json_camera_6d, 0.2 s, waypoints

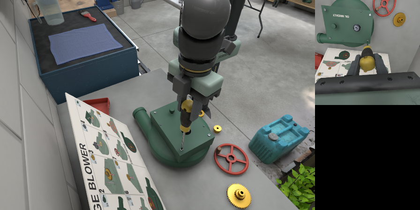R 75 14 443, 0 72 70, 63 54 -56, 32. Camera 629, -2 -67 -74
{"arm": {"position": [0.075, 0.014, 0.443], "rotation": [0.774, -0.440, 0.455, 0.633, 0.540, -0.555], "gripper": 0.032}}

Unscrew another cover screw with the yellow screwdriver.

{"arm": {"position": [0.074, 0.011, 0.440], "rotation": [0.889, -0.324, 0.325, 0.459, 0.621, -0.636], "gripper": 0.022}}
